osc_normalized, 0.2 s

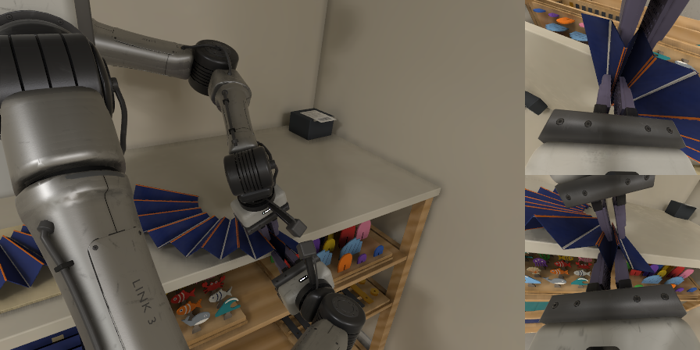R 383 -213 845, 10 100 0, 92 -9 38, 11. L 386 -150 874, 39 13 -91, -92 5 -39, 10. Base. Camera 19 -650 1315, 50 73 -46, 84 -54 7

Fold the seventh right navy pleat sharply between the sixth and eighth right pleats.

[-0.020, -0.003, -0.001, 0.001, 0.002, -0.022, 0.86, -0.015, 0.006, 0.000, -0.008, -0.008, -0.021, 0.87, 0.000, 0.000, 0.000]
